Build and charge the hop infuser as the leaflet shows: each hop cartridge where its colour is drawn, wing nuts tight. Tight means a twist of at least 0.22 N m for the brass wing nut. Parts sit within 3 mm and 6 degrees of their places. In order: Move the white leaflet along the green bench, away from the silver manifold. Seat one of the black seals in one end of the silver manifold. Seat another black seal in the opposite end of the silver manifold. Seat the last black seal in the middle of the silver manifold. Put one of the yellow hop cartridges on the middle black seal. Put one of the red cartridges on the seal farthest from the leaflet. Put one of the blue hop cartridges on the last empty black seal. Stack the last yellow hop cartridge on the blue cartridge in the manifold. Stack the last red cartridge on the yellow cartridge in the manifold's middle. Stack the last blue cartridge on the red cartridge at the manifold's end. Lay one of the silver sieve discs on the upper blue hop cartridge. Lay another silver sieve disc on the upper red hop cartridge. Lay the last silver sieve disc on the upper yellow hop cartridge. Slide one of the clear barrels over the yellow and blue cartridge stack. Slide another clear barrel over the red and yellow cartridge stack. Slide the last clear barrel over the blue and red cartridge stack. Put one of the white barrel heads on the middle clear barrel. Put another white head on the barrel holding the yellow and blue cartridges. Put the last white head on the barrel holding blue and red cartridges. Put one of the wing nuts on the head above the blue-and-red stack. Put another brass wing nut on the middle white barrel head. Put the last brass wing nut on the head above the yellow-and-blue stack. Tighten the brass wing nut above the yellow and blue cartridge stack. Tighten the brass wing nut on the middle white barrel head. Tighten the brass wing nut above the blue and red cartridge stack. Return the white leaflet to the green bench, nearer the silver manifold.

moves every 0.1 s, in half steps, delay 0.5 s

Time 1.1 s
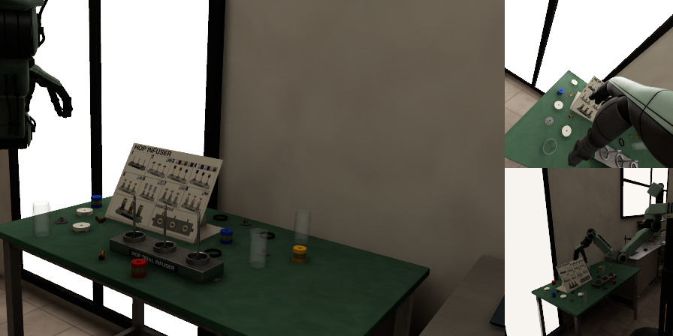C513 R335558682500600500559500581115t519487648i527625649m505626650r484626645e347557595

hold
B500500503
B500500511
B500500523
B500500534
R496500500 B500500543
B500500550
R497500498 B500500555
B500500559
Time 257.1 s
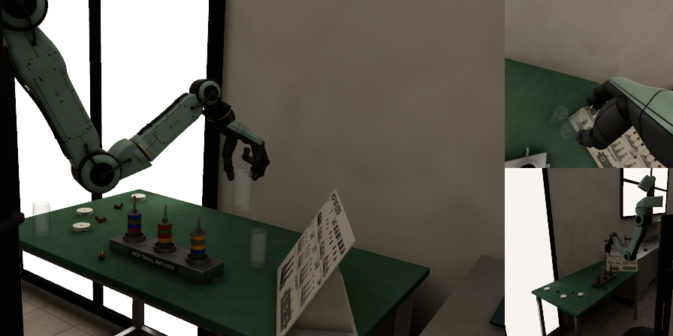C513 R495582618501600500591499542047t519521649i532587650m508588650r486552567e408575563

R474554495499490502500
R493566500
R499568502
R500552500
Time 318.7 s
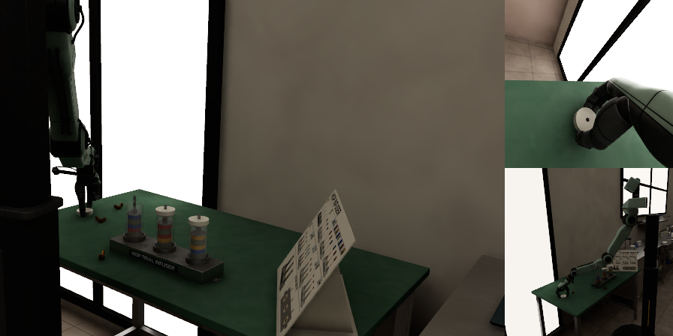C513 R351654732500600500485500599051t520519649i531589650m508590650r487549579e375567623

R500458500r500501497
R500476500
Rr500501497
R500500500
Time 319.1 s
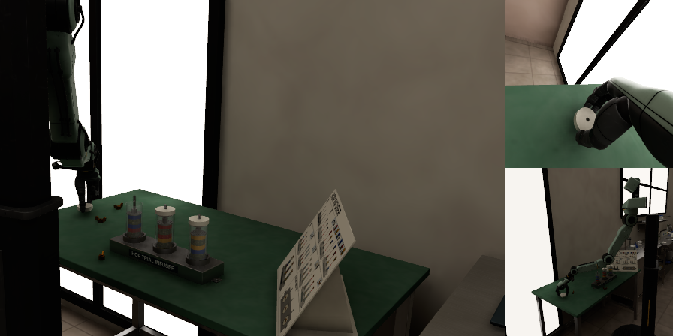C513 R351648732500600500486500599050t520520649i531588650m508589650r487549574e375568622

hold
R500498500t500516497r500501498
R502488497500498500500
R508476491
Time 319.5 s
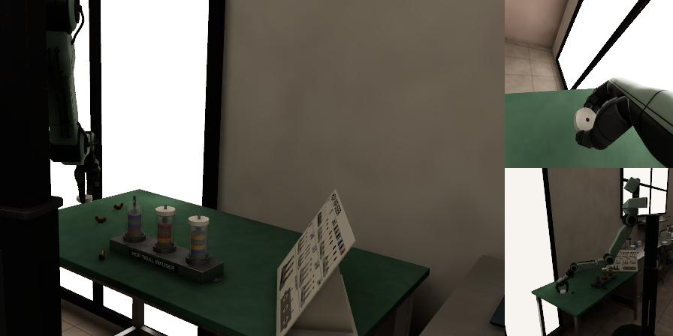C513 R351641732500600500486500599049t520520649i531588650m508589650r487550571e375570619

R522462474500496500500
R534450458500494500500
R547448442500494500500
R553450432498494499500
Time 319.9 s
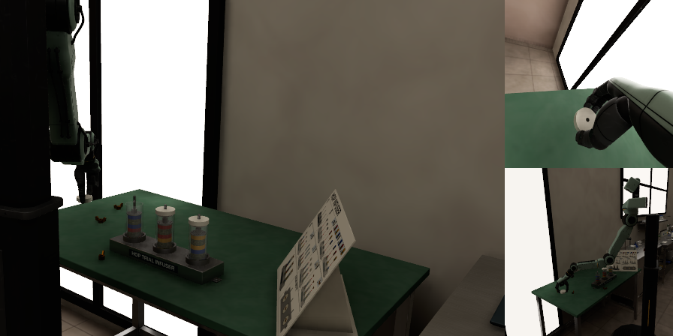C513 R351641732500600500485500599049t520520649i531588650m508589650r487551568e375570620

R556454427498494499500
R559456426497494501500
R559460426497492501500
R560462425498492499500
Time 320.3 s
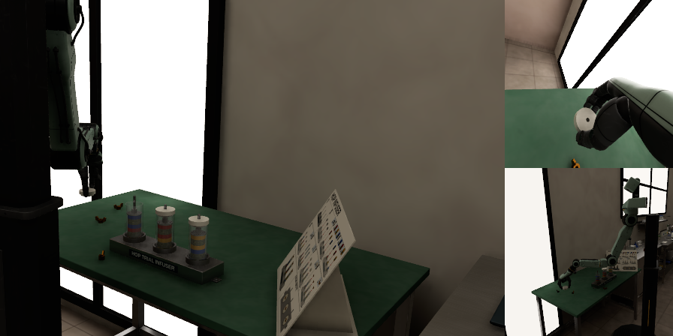C513 R357631725500600500482500598049t519520648i531588650m508589650r487551567e378573613

R561464423497494498500
R561466423496494500500
R560468425497492501500
R561470423497492501500
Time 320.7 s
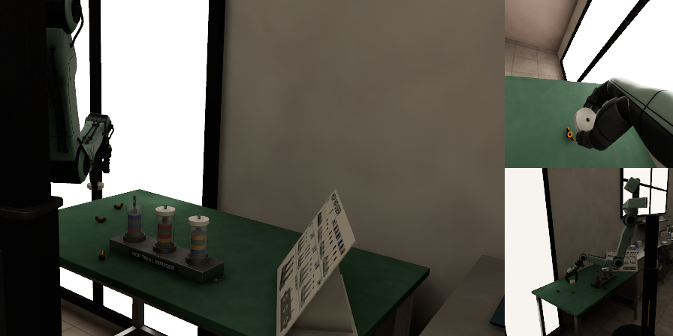C513 R371620707500600501476499597049t519520648i531588650m508589650r487551567e384580594

R562472421498492499500
R564472422497494498500
R564474422496494500500t502516498i499493499r500501500
R562478421497494501500
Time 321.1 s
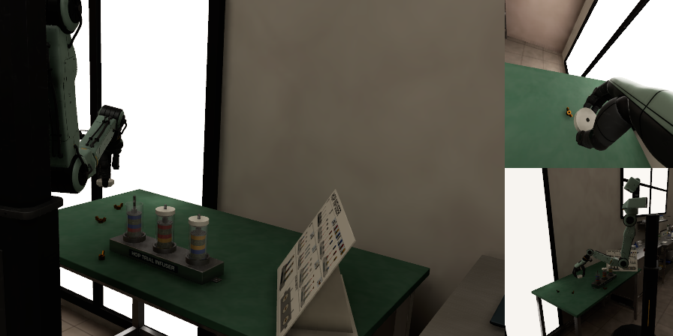C513 R383613692500600501472500596049t519520648i531588650m508589650r487551567e385581584

R563482420498492499500
R563486420497492498500
R557496430497494498500
R547508442496496500500
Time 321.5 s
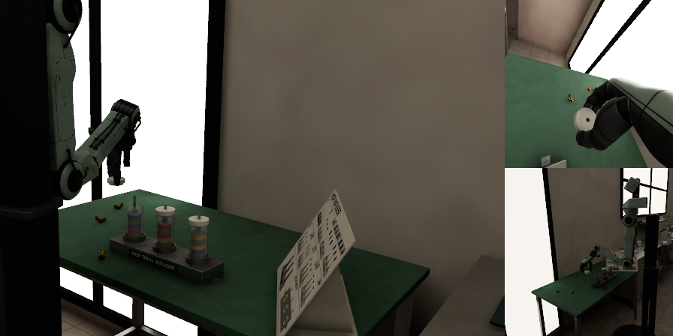C513 R398606673500600501466500594049t519520649i531588650m508589650r487551567e384582572

R530516465496496500500
R514520485
R505514496
hold
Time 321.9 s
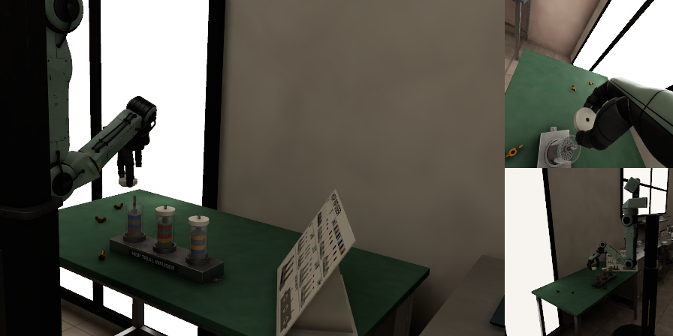C513 R411603656500600501461499592050t520520649i531588650m508589650r487552567e381582567

hold
R500500500
hold
hold
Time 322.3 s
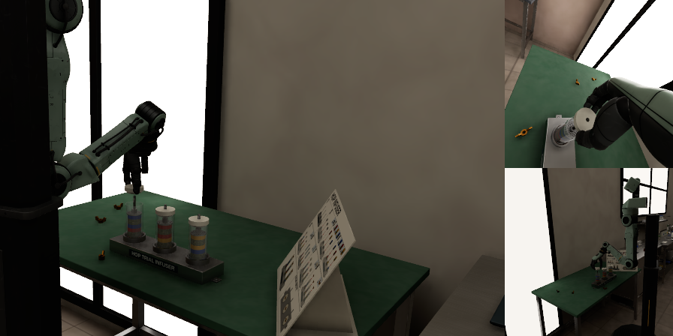C513 R415606651500600500460500591050t520520649i531588650m508589650r487552567e380582566

R500504500502500501500
R502510501
R500514500
R500518500
R500526500
R500532500
